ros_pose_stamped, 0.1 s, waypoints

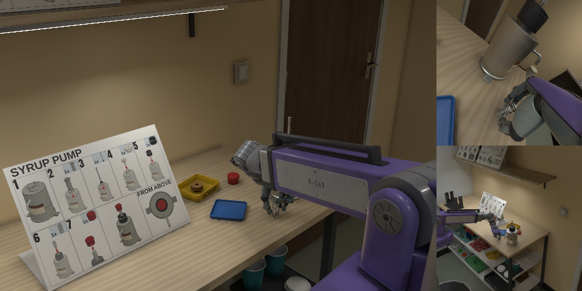R 529 -227 30, 0 0 -100, -17 -98 0, 30, tips 16 25 121, 24 70 123, 6 71 122, -9 31 78, -18 32 70. Base. Camera -157 642 697, 67 -63 -39, -69 -73 -1
pose: {position: {x: 0.5286, y: -0.2273, z: 0.0297}, orientation: {x: -0.996, y: 0.087, z: 0.000, w: 0.000}}
gripper: {position: 0.0301}
thumb: {thumb_x: 0.0157, thumb_y: 0.0254, thumb_z: 0.1211}
index: {index_x: 0.0237, index_y: 0.0703, index_z: 0.1225}
middle: {middle_x: 0.0063, middle_y: 0.0707, middle_z: 0.1222}
ring: {ring_x: -0.0086, ring_y: 0.0312, ring_z: 0.0777}
little: {little_x: -0.0181, little_y: 0.0320, little_z: 0.0699}
base: {forward: 0.0000, left: 0.0000, turn_left: 0.000}

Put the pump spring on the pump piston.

pose: {position: {x: 0.5284, y: -0.2277, z: 0.0290}, orientation: {x: -0.996, y: 0.087, z: 0.000, w: 0.003}}
gripper: {position: 0.0350}
thumb: {thumb_x: 0.0152, thumb_y: 0.0219, thumb_z: 0.1221}
index: {index_x: 0.0238, index_y: 0.0728, index_z: 0.1229}
middle: {middle_x: 0.0062, middle_y: 0.0723, middle_z: 0.1231}
ring: {ring_x: -0.0086, ring_y: 0.0307, ring_z: 0.0780}
little: {little_x: -0.0183, little_y: 0.0320, little_z: 0.0711}
